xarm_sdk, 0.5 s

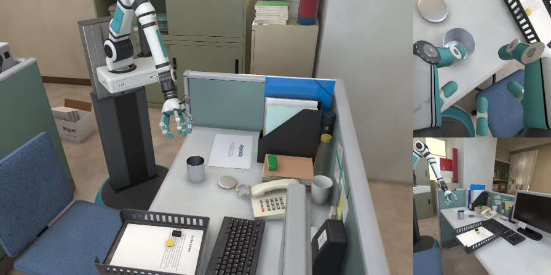R 572 42 214, 62 -17 -77, -50 -84 -21, 80, tips 0 -48 147, 45 -15 147, 28 39 147, -28 39 147, -45 -15 147. Camera 1739 -509 999, -73 43 -54, 53 85 -3
arm.set_servo_cartesian([572.0, 42.4, 213.8, -164.4, -37.1, -40.6])
arm.set_gripper_position(432)
arm.move_thumb(0.0, -48.2, 147.0)
arm.move_index(45.4, -14.9, 146.7)
arm.move_middle(28.3, 38.9, 146.9)
arm.move_ring(-28.3, 38.9, 146.6)
arm.move_little(-45.2, -14.5, 146.7)

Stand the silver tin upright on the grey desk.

arm.set_servo_cartesian([569.7, 42.6, 218.3, -164.6, -37.1, -40.6])
arm.set_gripper_position(433)
arm.move_thumb(0.0, -47.7, 146.9)
arm.move_index(45.3, -14.8, 146.7)
arm.move_middle(28.1, 38.5, 146.8)
arm.move_ring(-28.1, 38.4, 146.5)
arm.move_little(-45.0, -14.6, 146.6)
